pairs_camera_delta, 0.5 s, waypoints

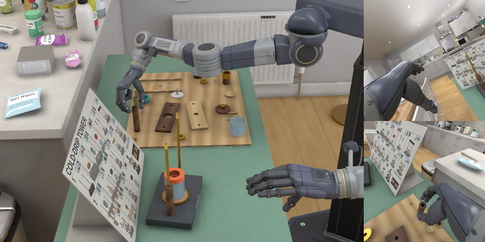R -166 -48 1756, 25 95 16, -87 30 -39, 33, tips 15 23 124, 24 71 125, 7 72 125, -10 40 66, -21 39 59. L 189 159 1077, -69 53 49, 72 52 45, 96, tips 15 12 123, 21 -106 124, 4 -106 125, -13 -107 122, -28 -104 102. Base. Camera 1013, -3 -84 -54

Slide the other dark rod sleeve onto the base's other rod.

R: position x=+0 y=+2 z=+1 rotation rx=+0.1 ry=+0.0 rz=+0.1 grip=-10 thumb thumb_x=+0 thumb_y=+5 thumb_z=+0 index index_x=+0 index_y=-4 index_z=+0 middle middle_x=+0 middle_y=-5 middle_z=+0 ring ring_x=+0 ring_y=+0 ring_z=-1 little little_x=+1 little_y=+0 little_z=+0 | L: position x=+1 y=+0 z=-1 | base forward=+0 left=+0 turn_left=+0.0
